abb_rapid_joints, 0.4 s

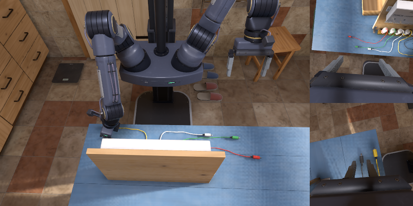R joints -21 50 -25 97 -30 46 123, 483 -247 829, -4 -34 -94, -99 11 0, 31. L joints -24 -11 -20 101 -26 71 4, 388 321 1143, 34 1 -94, -1 -100 -1, 110. Torso joints 497. Base. Camera 919 41 1707, -57 -6 -82, -4 100 -5
T_ROB_R: MoveAbsJ [-20.8,49.5,-24.8,97.0,-30.1,45.6,123.4], vmax, fine, tool0;
T_ROB_R: g_MoveTo 31.4;
T_ROB_L: MoveAbsJ [-23.6,-11.3,-20.2,101.4,-25.6,70.8,3.7], vmax, fine, tool0;
T_ROB_L: g_MoveTo 110.0;
Set_torso [497.5];
Set_base [0.0,0.0,0.0];

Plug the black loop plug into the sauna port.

T_ROB_R: MoveAbsJ [-19.4,52.5,-25.3,97.1,-30.5,42.0,124.0], vmax, fine, tool0;
Set_base [-0.2,0.1,0.0];
